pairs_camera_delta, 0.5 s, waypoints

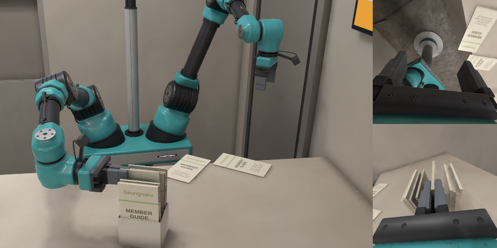R -155 129 1078, 98 7 -16, -18 39 -90, 5. L 289 -153 1582, -2 91 41, -46 35 -81, 94. Camera 733, 2 -92 -39

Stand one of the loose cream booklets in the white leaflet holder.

R: position x=+5 y=+20 z=+18 rotation rx=-3.5 ry=-0.8 rz=+1.6 grip=+15 | L: position x=+0 y=+0 z=+0
